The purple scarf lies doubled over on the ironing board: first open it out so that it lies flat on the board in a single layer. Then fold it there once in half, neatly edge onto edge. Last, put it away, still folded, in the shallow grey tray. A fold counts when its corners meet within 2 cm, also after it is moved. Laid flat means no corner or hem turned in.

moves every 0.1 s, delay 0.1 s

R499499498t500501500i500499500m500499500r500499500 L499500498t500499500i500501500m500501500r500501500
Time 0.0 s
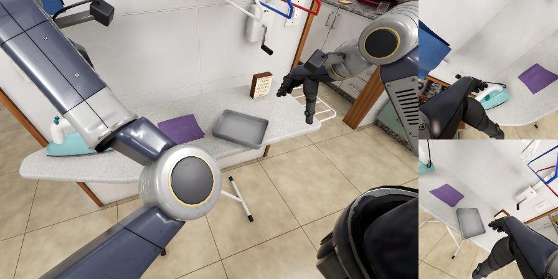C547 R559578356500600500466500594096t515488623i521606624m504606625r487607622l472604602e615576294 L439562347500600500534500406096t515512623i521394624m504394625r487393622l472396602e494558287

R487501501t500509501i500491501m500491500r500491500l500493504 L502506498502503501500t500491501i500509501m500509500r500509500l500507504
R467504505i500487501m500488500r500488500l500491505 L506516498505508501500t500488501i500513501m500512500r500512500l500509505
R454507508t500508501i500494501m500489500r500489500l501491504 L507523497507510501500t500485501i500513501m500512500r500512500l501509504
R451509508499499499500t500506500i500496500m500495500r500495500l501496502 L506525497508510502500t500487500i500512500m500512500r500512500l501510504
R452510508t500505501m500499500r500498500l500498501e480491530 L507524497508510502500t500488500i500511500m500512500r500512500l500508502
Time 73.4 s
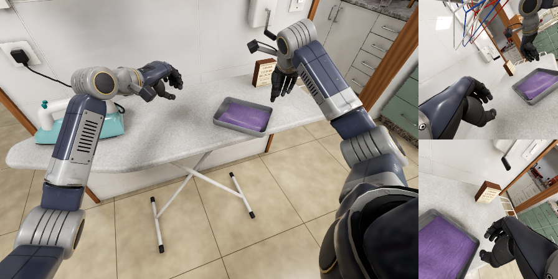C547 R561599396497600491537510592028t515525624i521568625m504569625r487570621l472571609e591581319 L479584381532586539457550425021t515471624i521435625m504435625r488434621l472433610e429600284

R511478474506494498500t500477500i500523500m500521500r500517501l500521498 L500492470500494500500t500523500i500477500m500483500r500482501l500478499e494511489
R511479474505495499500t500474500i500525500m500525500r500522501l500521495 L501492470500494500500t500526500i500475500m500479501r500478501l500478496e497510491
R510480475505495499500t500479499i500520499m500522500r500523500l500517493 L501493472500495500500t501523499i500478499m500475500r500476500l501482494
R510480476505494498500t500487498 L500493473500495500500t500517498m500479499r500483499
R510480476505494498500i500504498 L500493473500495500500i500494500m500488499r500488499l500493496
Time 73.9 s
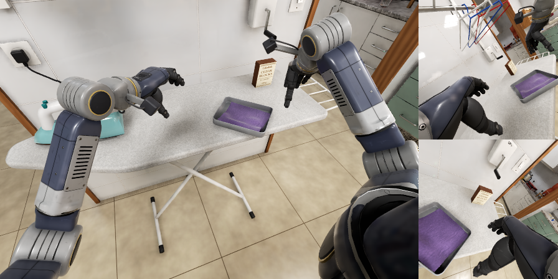C547 R567588383500600501528499596096t515491624i521603625m504603626r487603622l472601604e600583311 L479580366528586542465550421091t515507624i521400625m504401626r487402623l473401605e427606279

R509481477505495499500 L501493474500495500500i500496499l499495497
R506488485503497499500e508499491 L500495483500497500500
R502496494e504497497
Li500499500
hold
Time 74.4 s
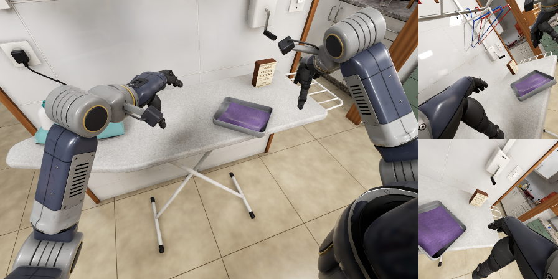C547 R570581376502600507521492597096t515488623i521602625m504606626r487607622l473602603e605583305 L479578358525586544470550419096t515512623i521394624m504394625r487394622l473398603e427609277

hold
hold
L500498497
hold
R499499499 L500499498
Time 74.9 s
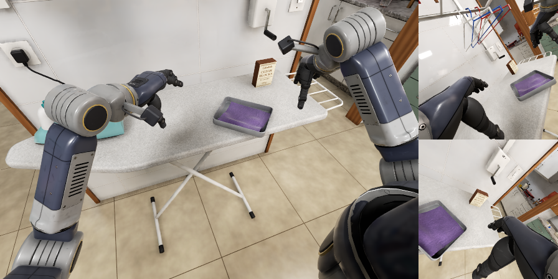C547 R570581376502600507521493597096t515488623i521602625m504606626r487607622l473602603e605583305 L479578358526586544470550419096t515512623i521394624m504394625r487394622l472398603e427608277

hold
hold
hold
hold
hold
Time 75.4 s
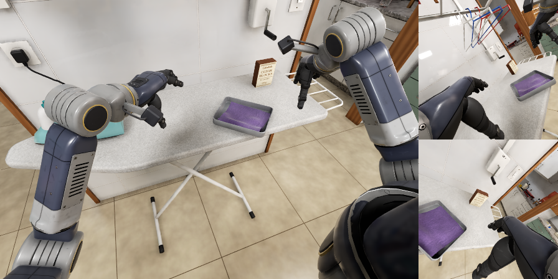C547 R570581376502600507521493597096t515488623i521602625m504606626r487607622l473602603e605583305 L480578357526586544470550419096t515512623i521394624m504394625r487394622l472398603e428608277

hold
hold
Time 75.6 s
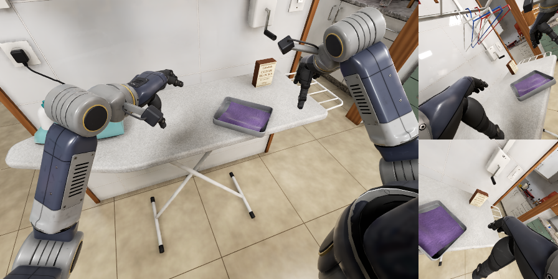C547 R570581376502600507521493597096t515488623i521602625m504606626r487607622l473602603e605583305 L480578357526586544470550419096t515512623i521394624m504394625r487394622l472398603e428608277

hold
hold
hold
hold
hold
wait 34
done
